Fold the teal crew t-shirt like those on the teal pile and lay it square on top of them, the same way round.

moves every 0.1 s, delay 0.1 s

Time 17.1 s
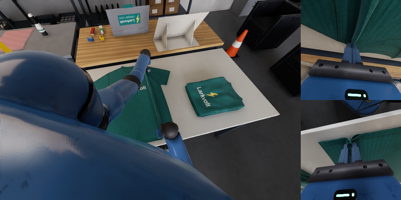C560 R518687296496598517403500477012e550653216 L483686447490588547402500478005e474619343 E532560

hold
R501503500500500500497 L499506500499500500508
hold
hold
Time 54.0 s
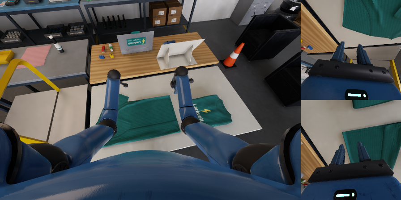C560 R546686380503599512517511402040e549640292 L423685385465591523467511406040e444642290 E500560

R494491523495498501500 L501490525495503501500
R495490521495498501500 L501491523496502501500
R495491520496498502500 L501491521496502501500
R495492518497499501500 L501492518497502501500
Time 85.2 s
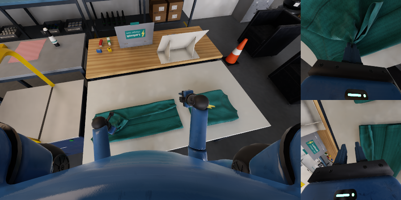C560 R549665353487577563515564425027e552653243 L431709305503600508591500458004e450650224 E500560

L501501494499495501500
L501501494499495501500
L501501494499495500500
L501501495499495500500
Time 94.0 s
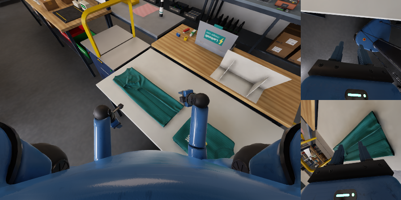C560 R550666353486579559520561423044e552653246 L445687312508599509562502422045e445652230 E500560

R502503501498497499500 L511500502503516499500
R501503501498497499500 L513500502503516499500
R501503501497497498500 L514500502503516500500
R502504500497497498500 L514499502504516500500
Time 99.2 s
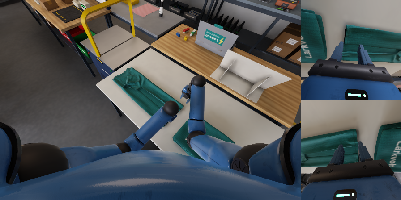C560 R562686358492599508571511431044e556647277 L525686322502598517429489569045e465649263 E500560

R500524500e500521499 L500524500e499521500
R500524500e500521499 L500525500e499521499
R500522500e500521499 L500523500e499521500
R500520500e500521500 L499520500e500521500
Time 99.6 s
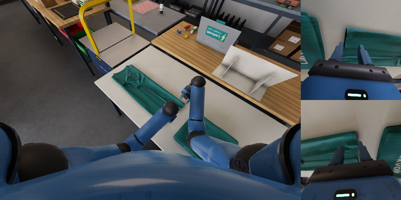C560 R562688358492599507571511431044e556647276 L525688322502598517429490569045e464648262 E500560

R500520500e500521500 L499520500e500521500
R500520500e500521500 L500520500e500521500
R500519500e500521500 L500519500e501520500
R500514500e500520501 L500514500e501520501
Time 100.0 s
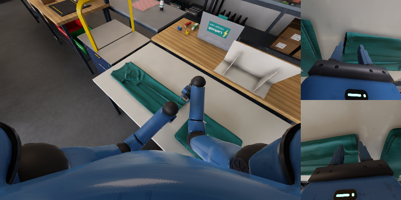C560 R562688358492599507571511431044e556647276 L525688322502598517429490569045e464648263 E500560

R500507500e500513501 L500507499e501513501
hold
hold
hold
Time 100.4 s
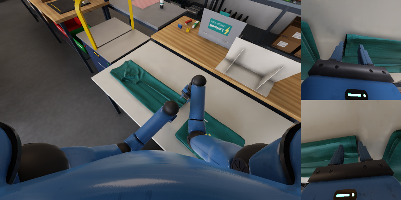C560 R562686358492599508571511431044e556648277 L525686322502598517429490569045e464650263 E500560

hold
hold
R500504500 L500504501
R499509500 L500508501
R499513500 L500512500
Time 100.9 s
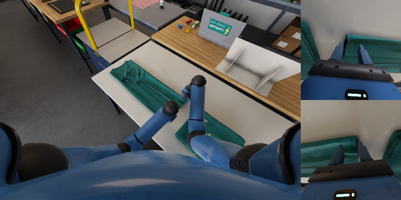C560 R562687358492599508571511431044e556648277 L525687322502598517429489569045e464649263 E500560

R499514500 L500514499
R499514500 L501513500
R500512500 L501509500
R500508501 L500505500
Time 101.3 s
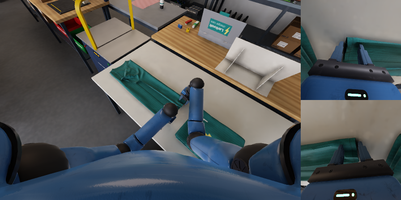C560 R561693358492599507571511431044e556648276 L525692322502599517429489569045e464650262 E500560

R500504500 L500503500
R500503500 L500503500
hold
R500502500
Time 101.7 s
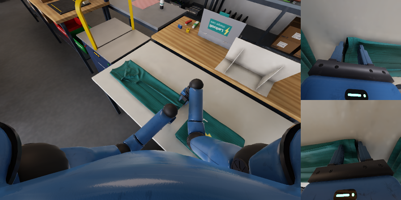C560 R561694359493599508572510431044e556648276 L525694323502598517429489569045e464650263 E500560

hold
hold
R500503500
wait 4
R500503500500501500497 L500503501500500500497
R500502501
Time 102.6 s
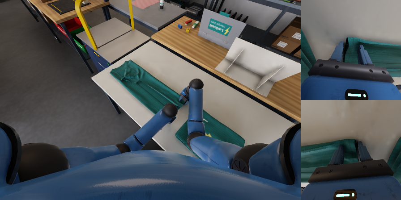C560 R561694358493599507571510431044e556648276 L525693323503599517429490569045e464650262 E500560

R499502501 L499502501
R499502501500500501500
R500502500500500501497
L500502501500500500497
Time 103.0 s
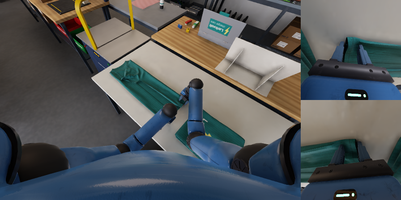C560 R561694358492599507571510430039e556648276 L525694323503599517429490569042e463650262 E500560

R500502500500500500497
L500502501500500501497
R500503500500500500497 L500503501
L500503501500500500497
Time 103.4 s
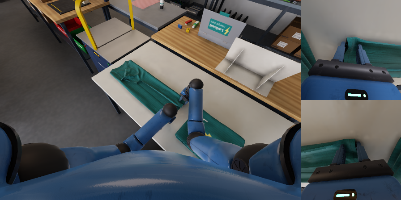C560 R561694359493599507571511431033e556648276 L525694323502599517429490569036e464650263 E500560

R500503500500500500497 L500502501
L500502501501500500497
R500503500499500500497 L500503501
L500503501500500500497
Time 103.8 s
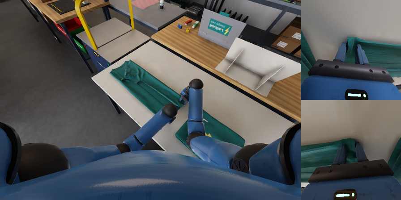C560 R561694359493599508571511431028e556648276 L525694323502598517429489569031e464650262 E500560

R500502500500500500497
R500503500 L500503501500500500497
R500503500499500500497
L500503500500500500497
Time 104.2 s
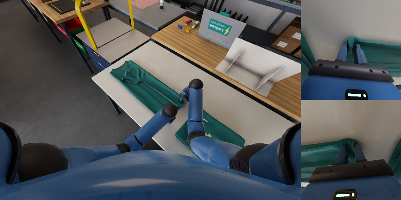C560 R561694359492599508571511431023e556648276 L525694323502598517429490569025e464650262 E500560

R501503500499500500497
L500503500500500500497
R501504499500500500497
L500503500499500500497
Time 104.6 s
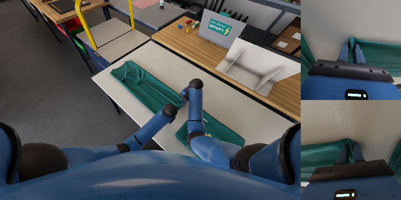C560 R561694359492599508571511431018e556648276 L525694323502598518429489569020e464650262 E500560

R501503499499500499497
L501503500499500500497
R501504499499500500497
L501504500500500499497
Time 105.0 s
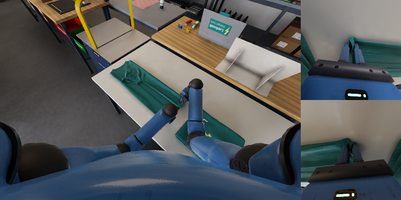C560 R561694359492599508571511431013e556648276 L525694323502598517429489569015e464650263 E500560

R501503499499501500497
L500503499499500500497
R501504500499500499497
L500504500500500500497
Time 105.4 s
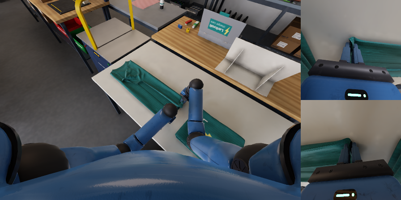C560 R561694359492599508571511430009e556648276 L525694323502598517429489569011e464650263 E500560

hold
hold
R501503500 L500503500
R500503500 L499503501
L499504501
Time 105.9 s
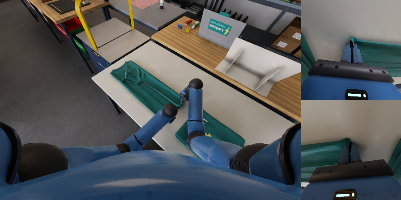C560 R561694359492599508571511431009e556648276 L525693323502598518429489569008e464650262 E500560

R500503501
L498503501
R500503501
R499503501 L499504502
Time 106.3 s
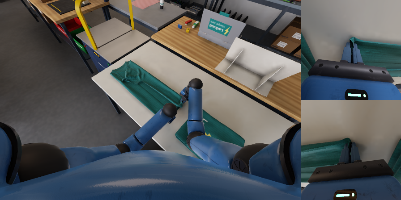C560 R561694359493599507571510431009e556648277 L525693324502598518429489569008e463650263 E500560

R499503502 L498504502499500500500
hold
R499502501 L498503501
R499503501 L498503502
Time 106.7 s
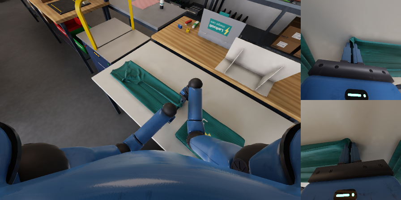C560 R560694360493599507571510431009e556648277 L525694324502598517429490569008e463650263 E500560

hold
R499503501
L498503501
R500503501
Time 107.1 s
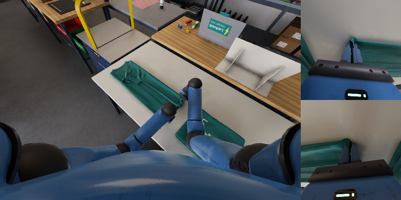C560 R560694360493599507571510431008e556648277 L524693324502598517429490569008e463650263 E500560

L499504501
L499504501
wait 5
R500502501 L499503501500500500500
R499496501501500500500 L498497501501500500500
R499489502502500500500 L497490502502500499500
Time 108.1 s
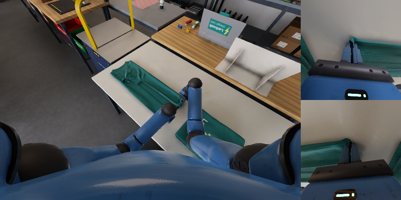C560 R560694360493599508571511431008e556648277 L524693324502598518429489569008e463650263 E500560

R498484502502500500495 L497485502503500498495
R497481503503500499500 L497482502504500498500
R497479503503501499500 L497480502505501499500
R497479503503501499500 L496479503505501498500
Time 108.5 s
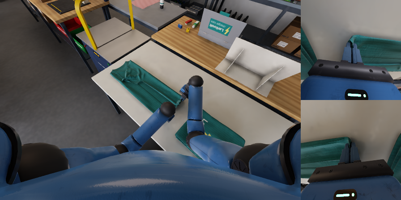C560 R559686361493599512571513431005e555648277 L523686325505597523429488569006e462650261 E500560

R497479504503500498500 L496478504504501498500
R496478505503500498500 L496478505504501498500
R495477506504501499500 L495478506505501497500
R494477507504501499500 L494478507505500497500
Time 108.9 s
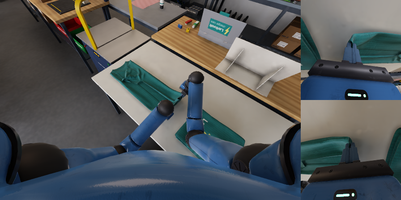C560 R557677362496599516571514431004e554647278 L521677327509595529429485569004e461651260 E500560

R493478507504500498500 L493478507505500497500
R492478507504501498500 L492478507505501498500
R492479508504501498500 L492479508505501498500
R492480508504500498500 L493480508505501498500
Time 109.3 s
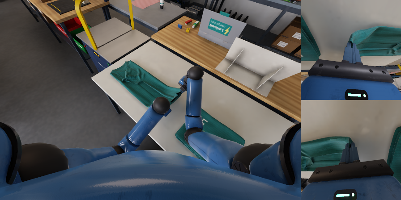C560 R554667366499597523570517431004e553646281 L518667330513592536429483569004e459651260 E500560

R492481509504501499500 L492481508504501498500
R492482509504501499500 L491482508504501498500
R492483509504500499500 L492484508504500499500
R492485508504500499500 L492485508503500499500
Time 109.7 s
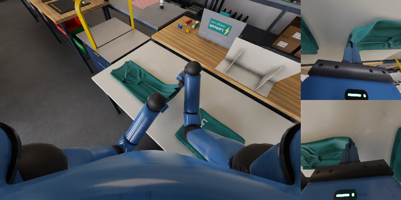C560 R550658370501596528570519432004e551644285 L514658333517589542430481569004e459651261 E500560

R492486508503501499500 L492486507503501499500
R493488508503501499500 L493488506503500500500
R495494504 L496493504
R498498501 L499498502501500500500
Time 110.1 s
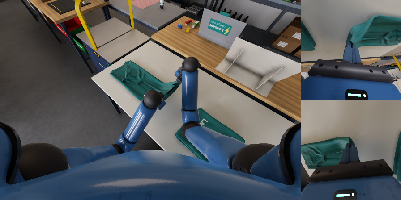C560 R547653373503595532570521432004e550643288 L511653336518587545430479568004e459651262 E500560

hold
hold
hold
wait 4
B501501500
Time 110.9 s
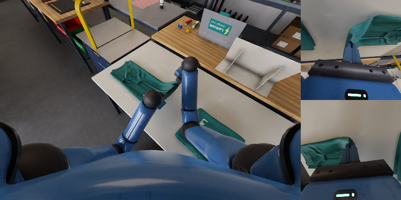C560 R547653373503595532570521432004e549643288 L511653337518587546430479568004e459651262 E500560

B504504500
B508509500
B512513500
L498500501 B516517500
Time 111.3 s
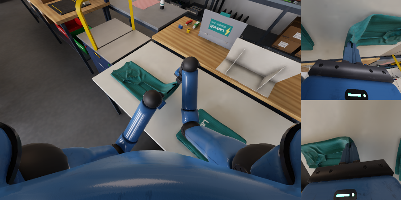C560 R546653373503594533570521432004e549643289 L511653337518587546430479568004e459651262 E500560

B520521500
B523524500
B526527500
B528530500
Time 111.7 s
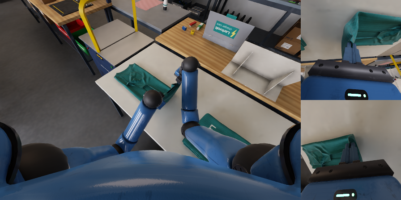C560 R547653373503595533570521432004e551643287 L511653337518587546430479568004e460651261 E500560

B531533500
B533535500
B535536500
B536538500
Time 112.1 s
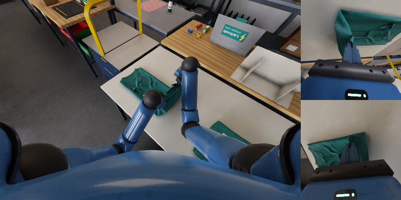C560 R547653373503595533570521432004e551643287 L511653337518587546430479568004e461651261 E500560

B537539501
B537539501
B537539500
B537540500
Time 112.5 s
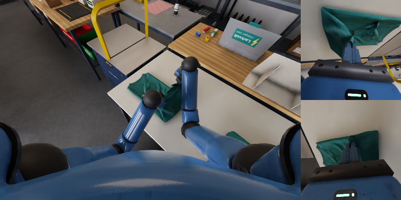C560 R547653373503595532570521432004e551643286 L511653337518587546430479568004e461651260 E500560

B537539500
B536537500
B534535500
B532534500
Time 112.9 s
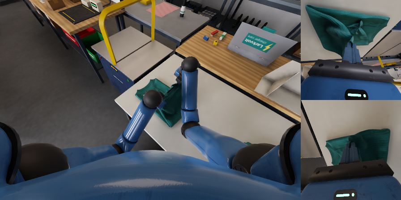C560 R547653373503595532570521432004e552643286 L511653337518587546430479568004e461651260 E500560

B530531500
B527529500
B524526500
B521522500
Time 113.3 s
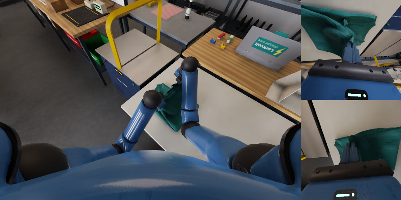C560 R547653373503595532570521432004e551643287 L511653337518587545430479568004e461651261 E500560

B517518500
B514514500
B510511500
B506507500
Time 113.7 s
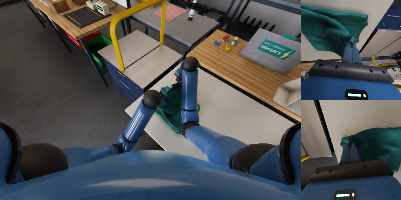C560 R547653373503595532570521432004e550643288 L511653337518587545430479568004e460651261 E500560

hold
hold
hold
hold
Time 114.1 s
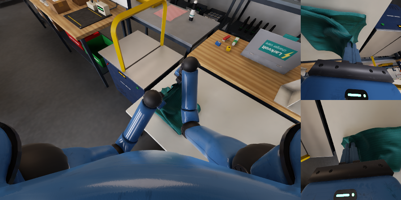C560 R547653373503595532570521432004e549643289 L511653337518587546430479568004e459651263 E500560

hold
hold
hold
hold
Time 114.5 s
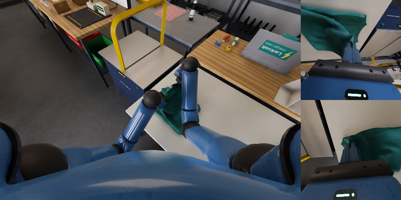C560 R547653373503595532570521432004e549643288 L511653337518587546430479568004e459651262 E500560

hold
R498504502498500500500 L498504502498500500500
R495509505497500499500 L495509505496500499500
R493511507496499499500 L494511507495500499500
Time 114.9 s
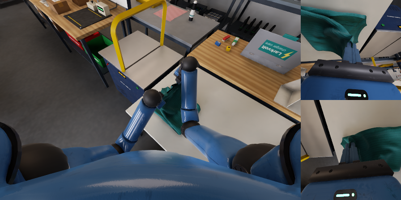C560 R546654374503595530570519431004e549642289 L510654338518588544430481568004e458651263 E500560

R493512507495499499500 L493513507495500500500
R493514506494499499500 L493514506494499500500
R493514506494500499500 L494514506493499500500
R494515506494500499500 L494515506493499500500
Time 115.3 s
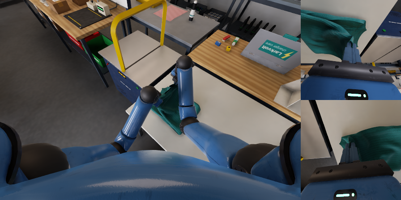C560 R543660377505597522571512431004e548640293 L507660340519592536429487569004e458650264 E500560

R494516506494499499500 L494516506493500499500
R494517506494499499500 L494517506493500499500
R494517506494500498500 L494518506492500499500
R495518505493500498500 L495518505492500499500
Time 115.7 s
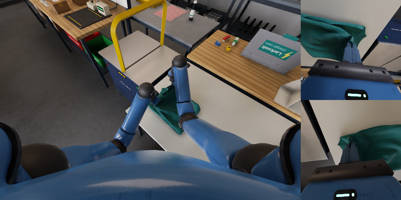C560 R540668380507599513572504430004e546637297 L505668343519595525429496570004e457650267 E500560

R495518505493500498500 L496518505492500499500
R496518504494500498500 L496518505492500500500
R496518504494500498500 L496517504492500500500
R497517503494500498500 L496517503492500500500
